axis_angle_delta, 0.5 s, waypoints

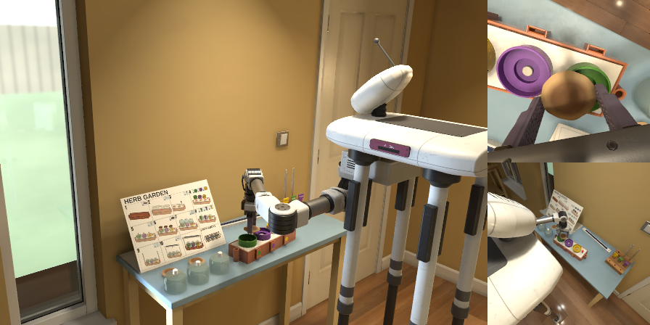R 585 206 124, 0 -1 -100, -62 79 -1, 66. Base. Camera -710 1349 900, 74 -62 -28, -64 -77 3

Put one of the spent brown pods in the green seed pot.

position: -0.4 2.6 -1.3; rotation: 1.00 0.03 0.06 0.3; gripper: 5.6
base: 0.0 0.0 0.0
